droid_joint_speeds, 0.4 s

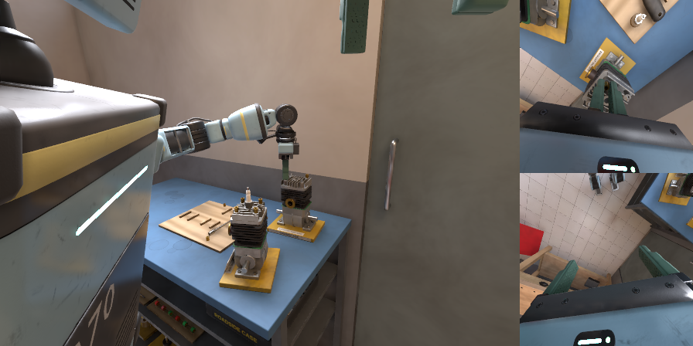R joints 143 19 -77 85 -53 115 -102, 357 -75 533, 0 0 -100, 0 100 0, 110. L joints 85 77 -59 84 84 -102 -8, 433 573 215, -1 1 -100, 22 97 0, 9. Torso joints 486. Base. Camera 236 -255 489, 12 95 -30, 99 -14 -4

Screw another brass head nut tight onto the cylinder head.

[0.00, 0.00, 0.00, 0.00, 0.00, 0.00, 0.00, 0.00, 0.08, 0.02, -0.10, 0.01, 0.03, 0.04, -2.01, 1.00, 0.000, 0.000, 0.000, 0.000]
